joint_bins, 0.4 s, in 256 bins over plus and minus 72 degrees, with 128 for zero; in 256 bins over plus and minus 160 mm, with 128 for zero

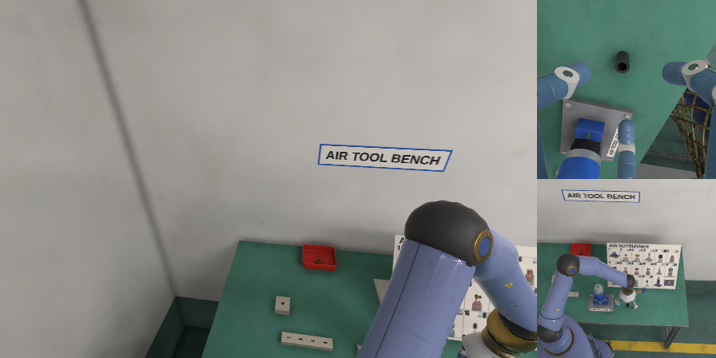R joints 47 36 -40 114 34 43 110, 139 -411 84, 0 1 -100, -79 61 1, 69, tips 0 -43 146, 37 21 146, -37 21 146. Torso joints 540. Base. Camera 27 125 789, 83 -25 -51, -28 -96 0

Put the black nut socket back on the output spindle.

129 130 129 128 130 126 127 125 128 128 128 128 128 128 128 128 128 128 128 128 128
